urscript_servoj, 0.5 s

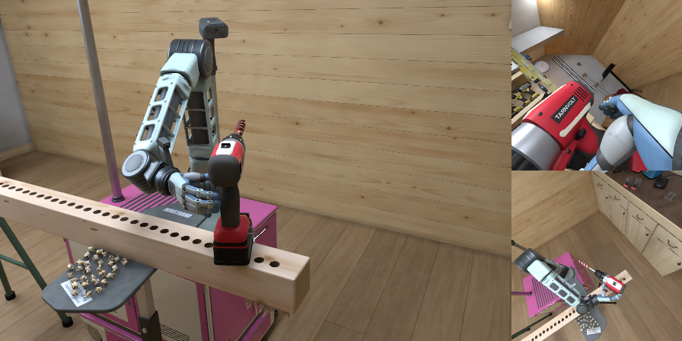R joints 51 7 -20 119 109 68 -38, 634 -506 1087, 89 46 0, 46 -89 -1, 81, tips 13 -17 100, 18 96 100, 3 96 102, -11 96 99, -24 92 83. Camera 1095 -1138 1446, -47 79 -39, 87 50 -4
servoj([0.8982, 0.1138, -0.3430, 2.0722, 1.8974, 1.1822, -0.6552])
rq_move(0)
set_thumb([0.013, -0.017, 0.100])
set_index([0.018, 0.096, 0.100])
set_middle([0.003, 0.096, 0.102])
set_ring([-0.011, 0.096, 0.099])
set_little([-0.024, 0.092, 0.083])

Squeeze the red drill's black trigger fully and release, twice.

servoj([1.0046, 0.1392, -0.4290, 2.0057, 1.7813, 1.3355, -0.5707])
set_little([-0.024, 0.094, 0.082])
